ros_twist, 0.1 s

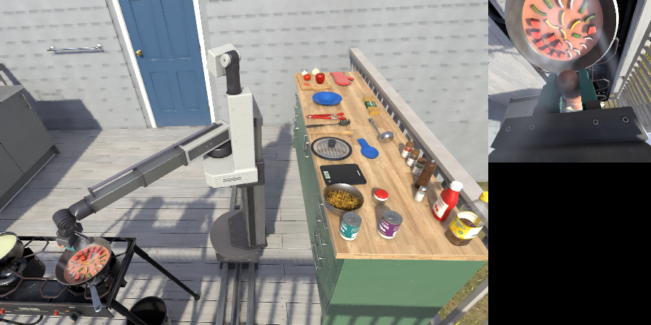R 752 458 963, 25 -7 -97, 26 97 0, 28. Base. Camera 58 1275 1962, -9 -77 -63, -99 16 -6

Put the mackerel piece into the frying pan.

twist: {linear: {x: 0.000, y: 0.000, z: -0.111}, angular: {x: 0.00, y: 0.00, z: 0.00}}
gripper: {position: 0.025}
cmd_vel: {linear: {x: 0.000, y: 0.000}, angular: {z: 0.00}}
